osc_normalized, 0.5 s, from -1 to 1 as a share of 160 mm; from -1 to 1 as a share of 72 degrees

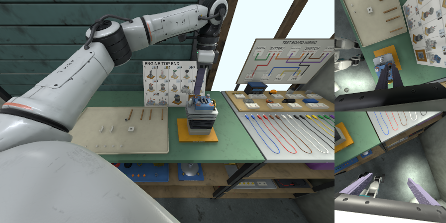R 405 -302 298, 0 0 -100, 0 -100 0, 128. L 569 177 245, 0 0 -100, 91 41 0, 12. Base. Head 34 42. Camera 139 47 505, 62 42 -67, 56 -83 0

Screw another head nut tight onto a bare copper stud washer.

[0.000, 0.000, 0.000, 0.000, 0.000, 0.000, -1.00, -0.002, -0.003, -0.031, 0.000, 0.000, 0.000, 1.00, 0.000, 0.000, 0.000, 0.000, 0.000]
